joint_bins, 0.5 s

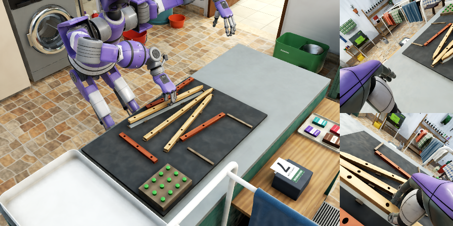R joints 145 29 -119 118 60 -71 104, 525 -63 55, 1 -2 -100, 99 -12 1, 15, tips 15 30 124, 24 60 125, 6 59 125, -10 43 56. L joints 122 85 -59 106 94 -82 8, 472 387 229, 0 0 -100, -97 25 0, 96, tips 15 12 123, 21 -106 124, 4 -106 125, -13 -107 122. Torso joints 342. Base. Camera 1337 -927 1007, -52 55 -65, 73 68 0

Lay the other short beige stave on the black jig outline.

127 125 123 127 125 131 132 0 128 128 128 128 128 128 128 128 128 128 128 128 128 128 128 128 128 128 128 255 128 128 128 128 128 128 128 128 128 128 128 128 128 128 128 128
